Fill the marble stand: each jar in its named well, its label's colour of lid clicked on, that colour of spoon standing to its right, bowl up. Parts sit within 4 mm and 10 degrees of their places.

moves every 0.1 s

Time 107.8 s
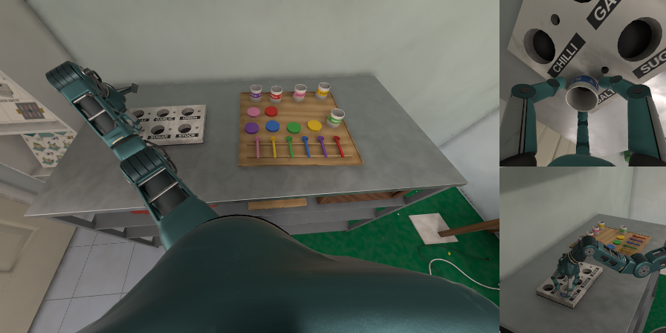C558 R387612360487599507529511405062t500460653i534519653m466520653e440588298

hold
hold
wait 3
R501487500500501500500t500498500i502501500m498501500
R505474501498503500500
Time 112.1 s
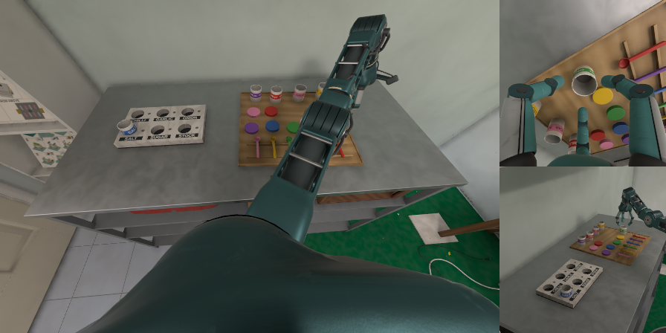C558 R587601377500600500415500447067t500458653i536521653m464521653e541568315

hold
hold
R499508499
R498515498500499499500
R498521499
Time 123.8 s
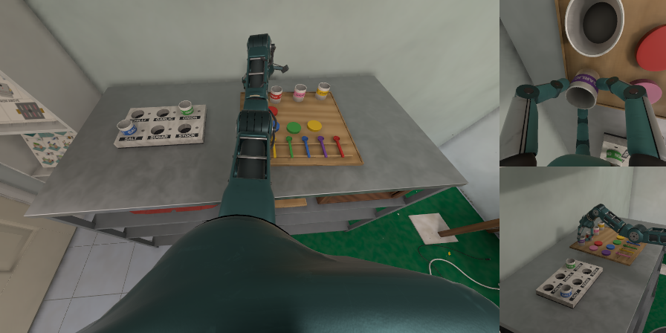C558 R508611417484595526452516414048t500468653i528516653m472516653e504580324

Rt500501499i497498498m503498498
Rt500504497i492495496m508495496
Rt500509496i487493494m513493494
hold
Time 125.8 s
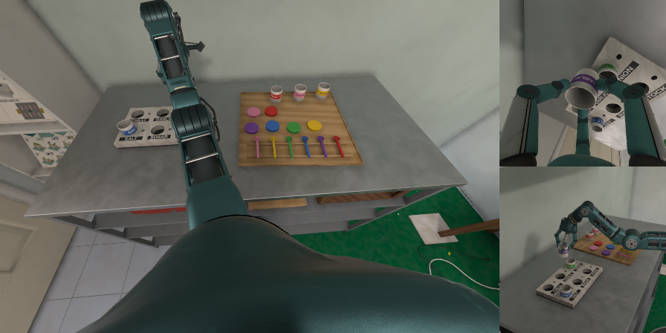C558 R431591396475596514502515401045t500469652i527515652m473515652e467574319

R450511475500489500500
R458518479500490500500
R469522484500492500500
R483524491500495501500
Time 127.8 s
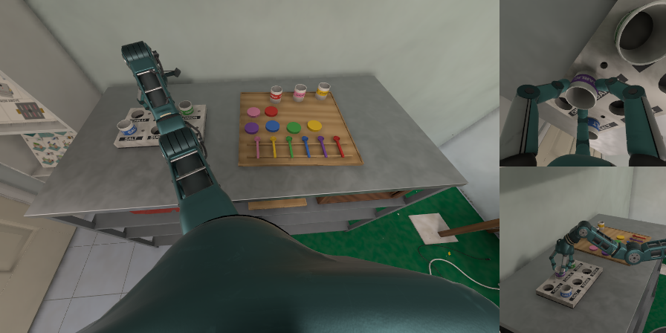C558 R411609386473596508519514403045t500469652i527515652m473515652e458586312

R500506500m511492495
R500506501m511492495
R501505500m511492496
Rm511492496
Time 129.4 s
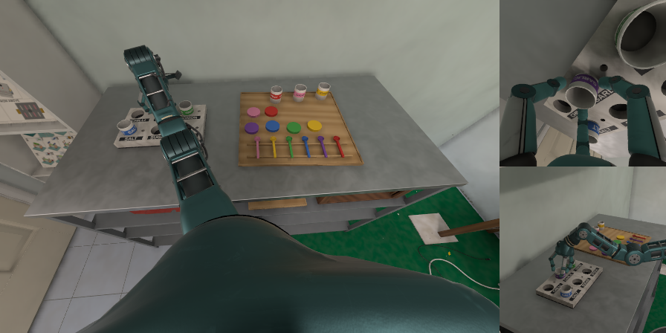C558 R411611386473596508519514403060t500461652i533519653m467519653e459587312

Rt500499500
hold
hold
R500487500t500495500i504503500m495503500
R504474501500502499500t500494500i505503500m494503500
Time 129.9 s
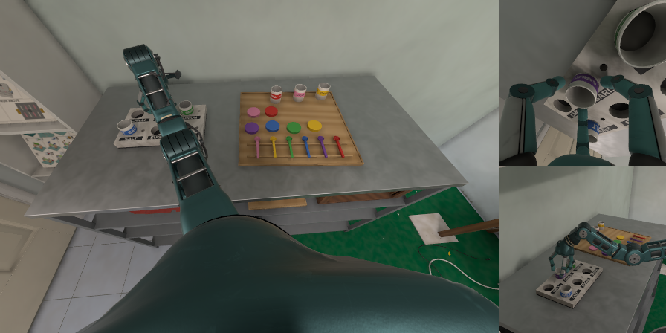C558 R411609386473596508519514403065t500459652i536521653m465520653e458586312

R520471507501509495500
R538476513501517491500
R549483517500518491500
R553490519500516492500
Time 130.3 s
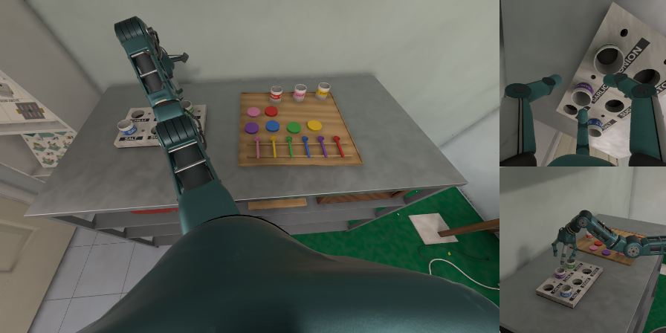C558 R425598392485598513500514401075t500454652i539523653m460523652e460577316

R556495520501515493500
R556497519501514494500
R557498518501514494500
R557499517502513494500
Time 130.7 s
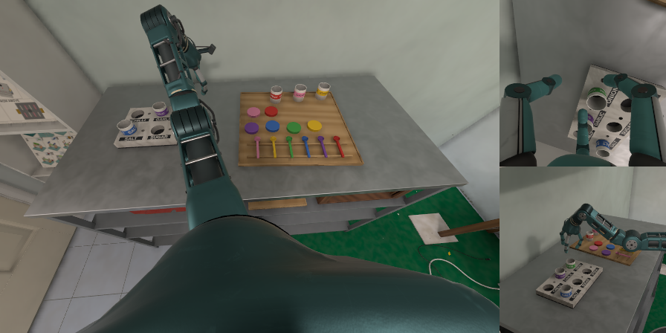C558 R451596400498599516480516403075t500454652i540523653m460523652e469574320

R557500516503513494500
R557500516503513494500
R557499515503513494500
R557500514504512495500
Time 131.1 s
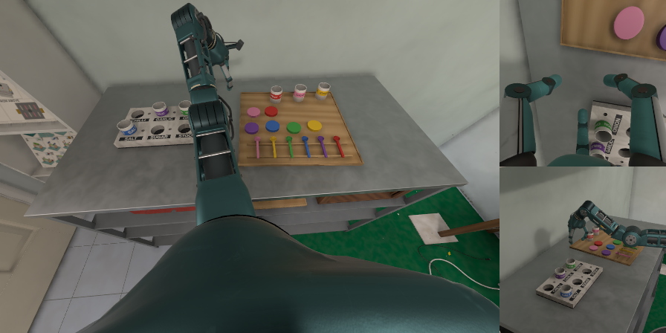C558 R476595408510598520462522410075t500454652i540523653m460523652e478573323

R557500513505512495500
R558500512505512495500
R558500512506512495500
R558501511506511495500
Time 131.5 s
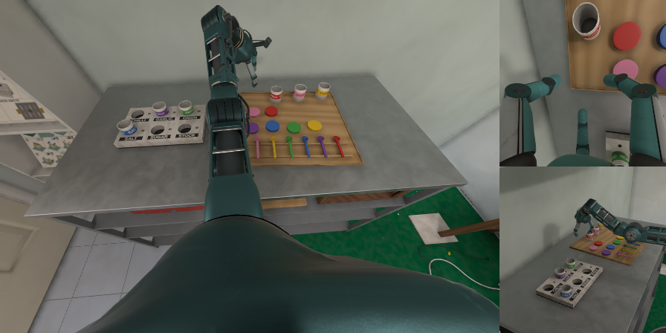C558 R502595413521595524449532420075t500454652i540523653m460523652e489572325

R558501509507511495500
R556500508508511494500
R548501506509511494500
R538502505509510495500
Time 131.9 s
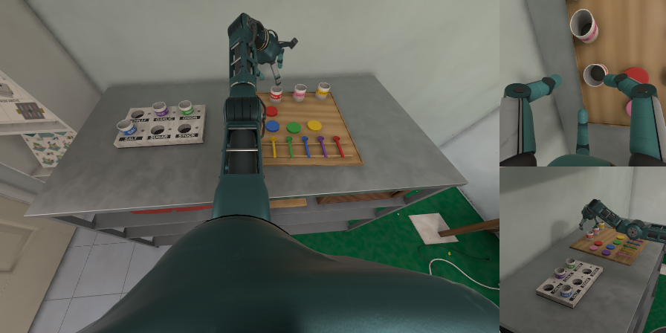C558 R527594417532590530439544434075t500454652i540523653m460523652e498572326

R522509503506507497500
R508513501503504498500
R501510500
hold
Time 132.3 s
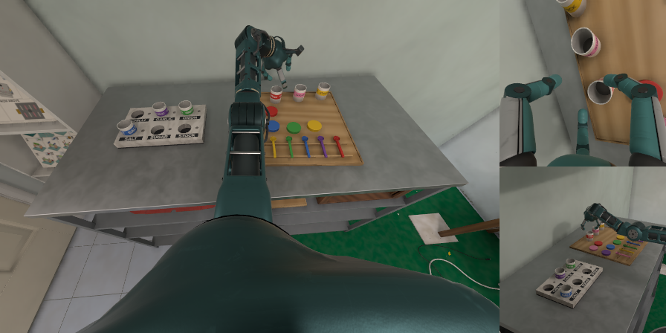C558 R533598418537587533436550442075t500454652i540523653m460523652e500575325

hold
R500507498
R500514497501501500500
R500520498
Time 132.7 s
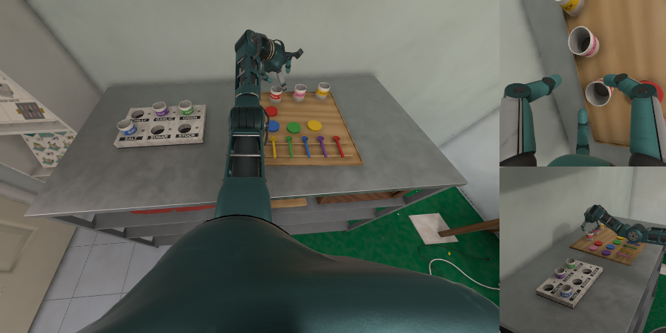C558 R533601418538586533436550442075t500454652i540523653m460523652e499579325

R499522499
R500518499
R500512500t500503500i497498500m502499500
R500507500t500508500i492496500m507496500
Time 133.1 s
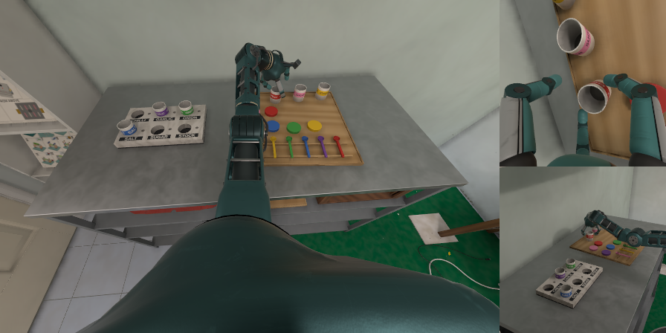C558 R533608417538586534436551443074t500455652i539523653m460523652e499584324

R500505500t500512500i489494500m510494500
Rt500512500i489494500m510494500
Rt500512500i489493500m511494500
Rt500501500i497499499m502499500
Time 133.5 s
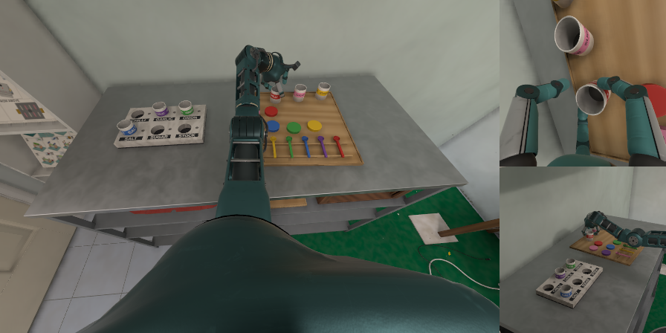C558 R533609417538586534436550443051t500469653i530517654m468518653e499584324

Rt500502498i492495496m507496497
Rt500505497i486492493m514492494
Rt500511496i481489492m519489492
hold
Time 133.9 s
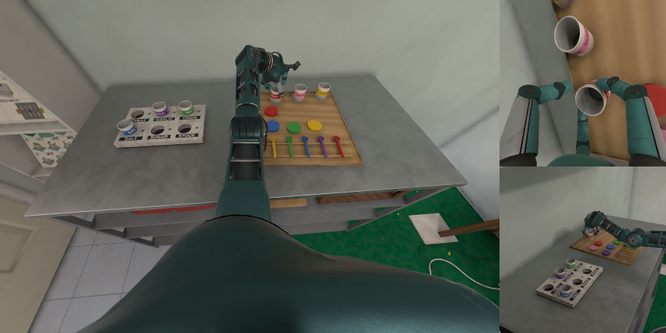C558 R533609417538586533436550443046t500475650i529517652m469518652e499584324

Rt500504498
hold
hold
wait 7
R495490501500498501500
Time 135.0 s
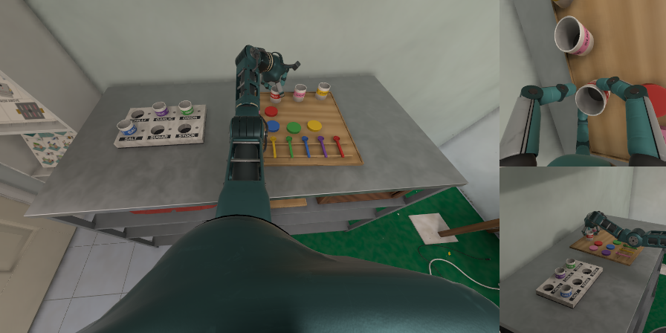C558 R533609417537586533436550442043t500479648i529517652m469518652e499584324

R487479503499497501500
R468480505499495501500
R450487506499493502500
R442491506499492501500
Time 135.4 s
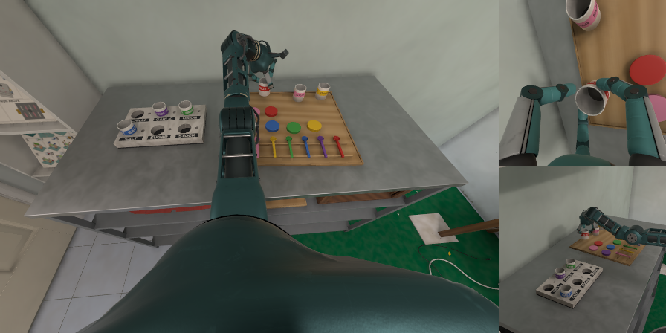C558 R516600420532588536440548436043t500479648i529517652m469518652e494578325

R441492504500491501500
R441493501500491501500
R441493499500491500500
R440492496501491500500
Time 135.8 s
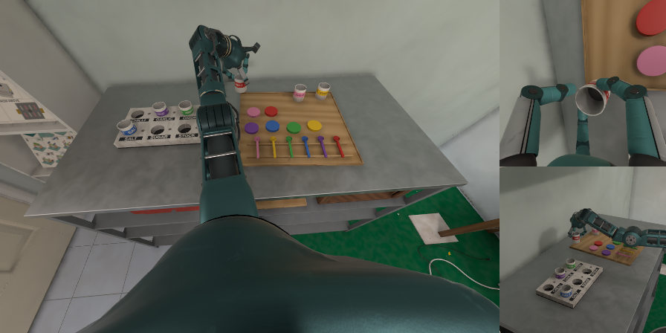C558 R490597420527588540449548428043t500479648i529517652m469518652e481575323

R441493494501490500500
R441494492500489500500
R442493490500488500500
R442493488500487500500
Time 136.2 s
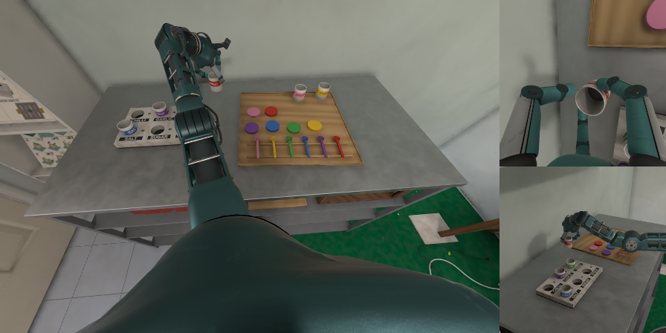C558 R463593416520587544463549421043t500479648i529517652m469518652e469576320

R442494487500486500500
R443494486500485501500
R443494485499485501500
R443494485499484500500
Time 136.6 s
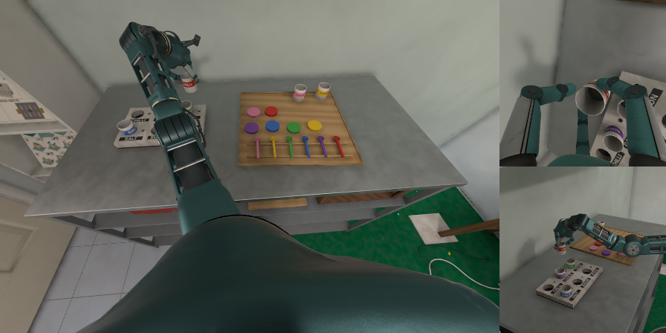C558 R437590409509588547481548414043t500479648i529517652m469518652e459577315

R443494484500483500500
R444496482500483501500
R445497480499483501500
R446499478499483500500
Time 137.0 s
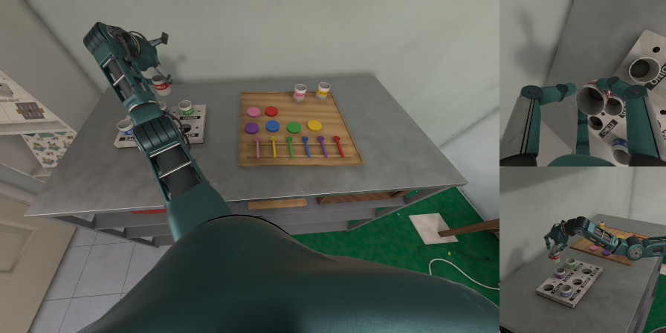C558 R412588401497588547504548412043t500479648i529517652m469518652e451575310

R446502477500484500500
R447508475500484501500
R450512476500485501500
R459518480500487501500
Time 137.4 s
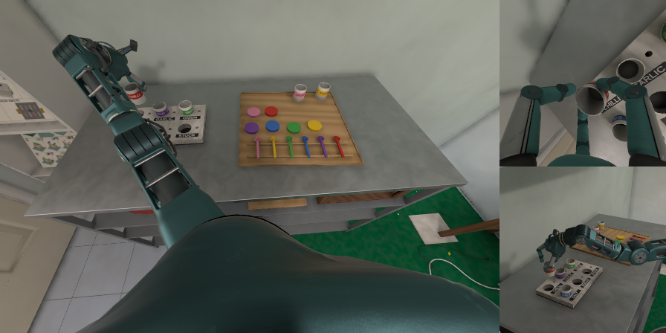C558 R389592390486588546524548416043t500479648i529517652m469518652e443575304

R470522484501488501500
R484523491501492501500
R495521497
R499512500500499500500
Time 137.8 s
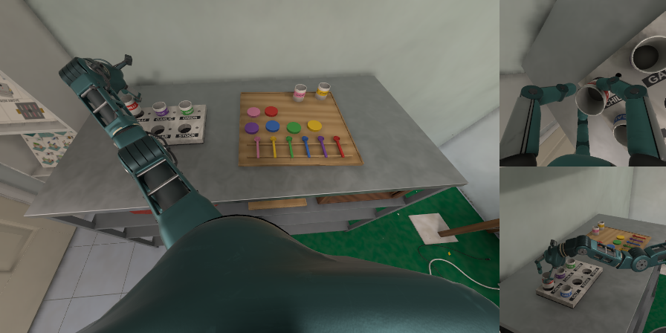C558 R383601387481587545532549419043t500479648i529517652m469518652e442582301

R500504500
hold
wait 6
R500502500
R501505501499500500500
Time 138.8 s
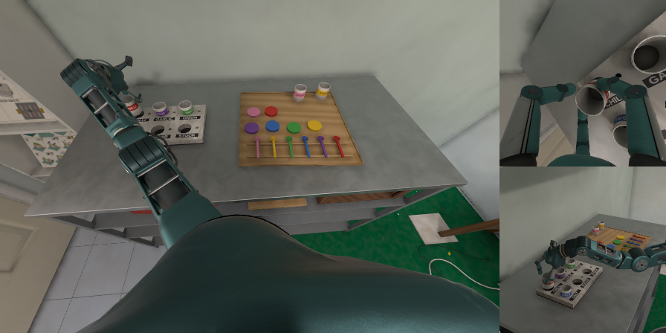C558 R383601387481587545532549419043t500479648i529517652m469518652e442583301

R501506501
R501506502499500501500
R500506501
R500506500
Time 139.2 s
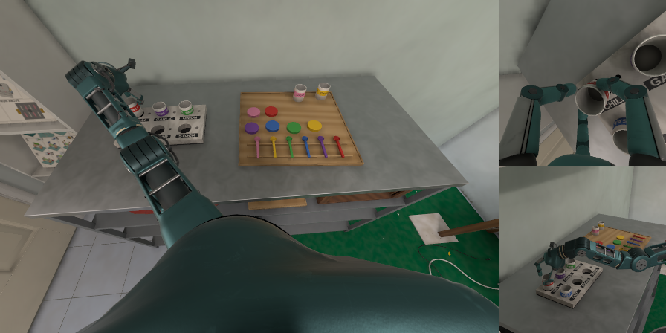C558 R383603388480588543532548418043t500479648i529517652m469518652e442583302

R500507499
R500507500
R500506500
R500506500
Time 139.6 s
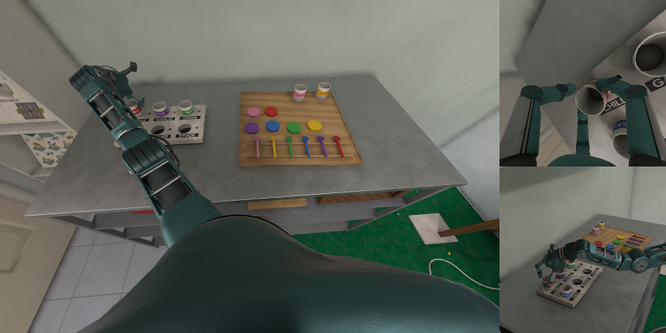C558 R383606387481588543532548418043t500479648i529517652m469518652e443584301

R500506500
R500506500
R500507500
R500507500
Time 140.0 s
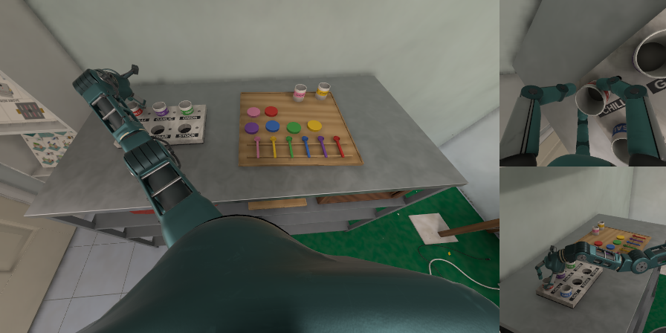C558 R383608387480588544532548418043t500479648i529517652m469518652e443586301

R501506500
hold
hold
R500502500
hold
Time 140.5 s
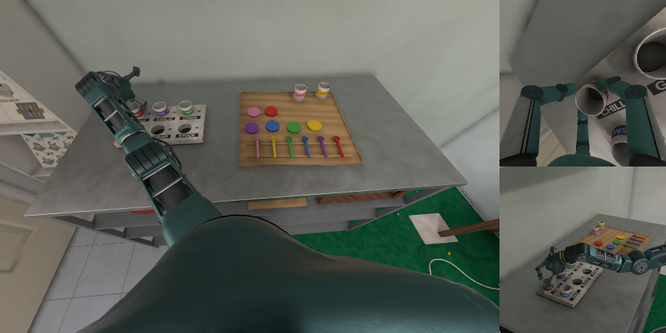C558 R383609387481588544532548418043t500479648i529517652m469518652e443586301

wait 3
Ri483490493
Rt500494502i489494496m511493496
Rt500484504i501501499m501500499
Rt500479504i508505500m494503500
Ri509505501m493504501
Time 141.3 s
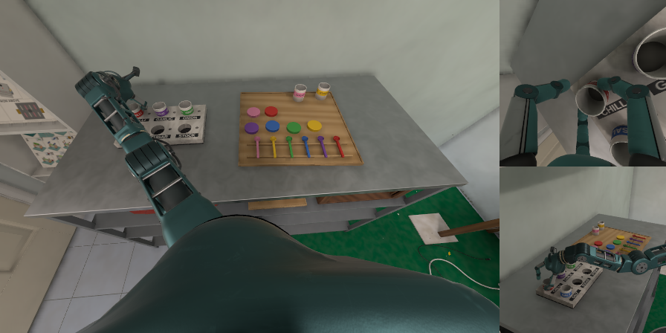C558 R383609387481588543532548418056t500465651i531518652m467519652e443586301

Rt500492501i509505501m493504501
Ri504502500m497502500
Ri501500500
Rm501500500
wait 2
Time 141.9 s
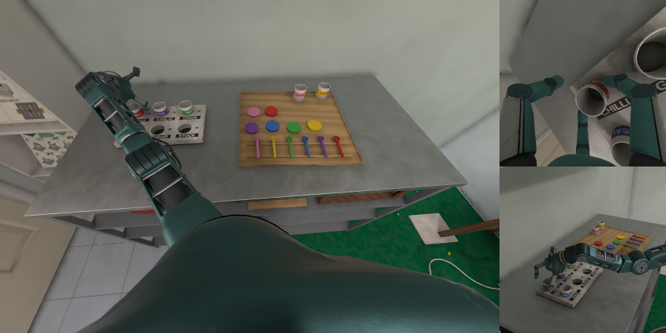C558 R383610387481588543532548418070t500457652i538522653m462522653e443587301

R500487500t500497500i502501500m498501500
R504474501500501499500
R521472506498508499500t500497500
R539478512495514499500
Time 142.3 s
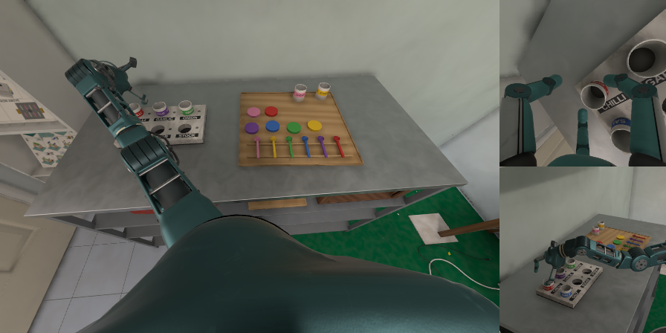C558 R387601389484589543528546416074t500454652i540523652m461523653e443582303

R551485516494515498500
R556490518494514498500
R557495518495513498500
R557497517496512498500
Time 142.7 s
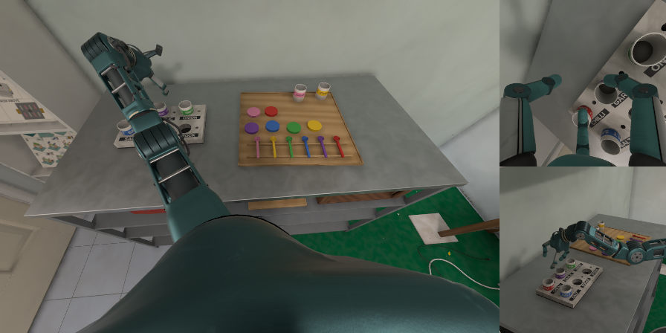C558 R411596396494592538510538408075t500454652i540523652m460523653e450579309

R557499516496511498500
R557500516495510499500
R557499516496509499500
R558499515496509499500
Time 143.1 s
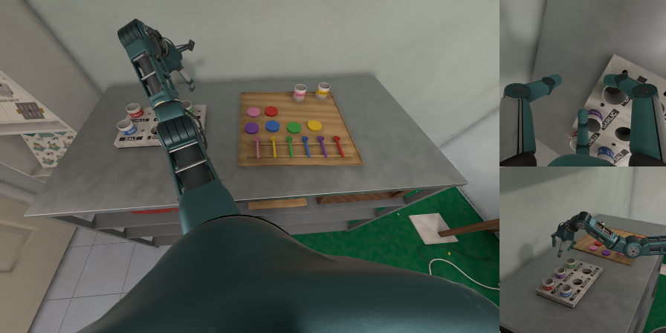C558 R437595403501595532496532405075t500454652i540523652m460523653e461578316

R558500514496509499500
R558501514497509499500
R557501514497509499500
R558501513497508500500
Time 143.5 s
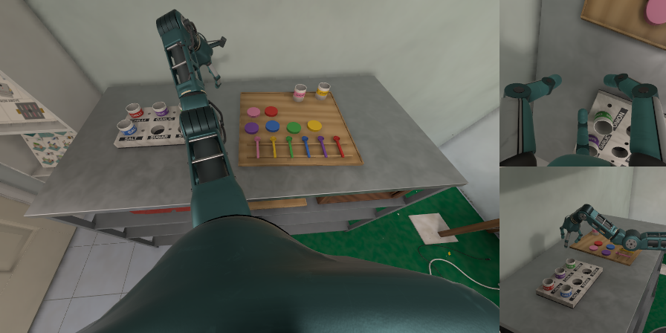C558 R462595409506596527483527405075t500454652i540523652m460523653e473575321

R558500512498508500500
R558500511498507499500
R558500511499507499500
R559501511500507499500
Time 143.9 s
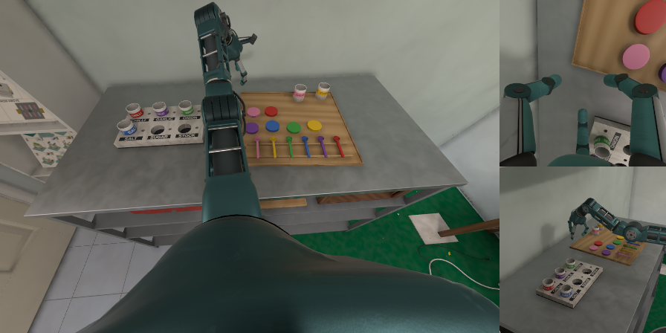C558 R488595415510597523473524407075t500454652i540523652m460523653e487569325

R559500510500506499500
R559500508501505499500
R559500507503505499500
R559501507504505498500
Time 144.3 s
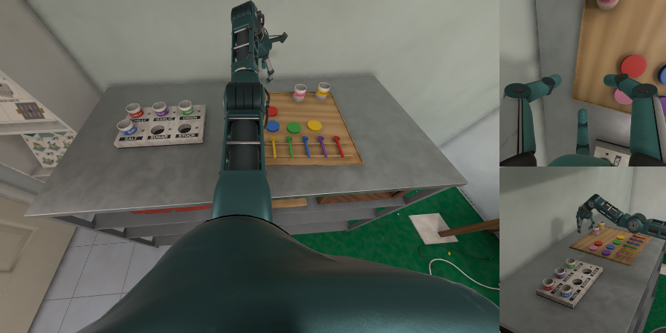C558 R515594419513596523465526410075t500454652i540523652m460523653e500563326

R558500506505504498500
R558500505506504498500
R558501504508504497500
R557501503510503496500
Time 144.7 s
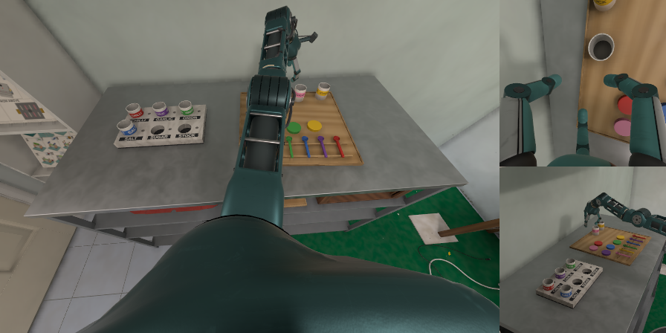C558 R541594421518594531460535415075t500454652i540523652m460523653e513561325

R549502502510503496500
R539502501510503496500
R523508500508502497500
R509514500
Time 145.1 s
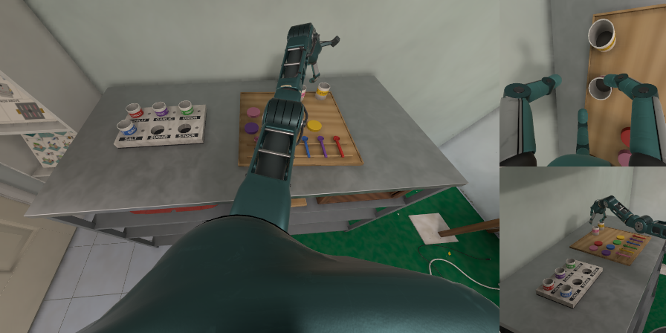C558 R558595422524587542459549423075t500454652i540523652m460523653e521573323

R501511501502500499500
hold
hold
hold
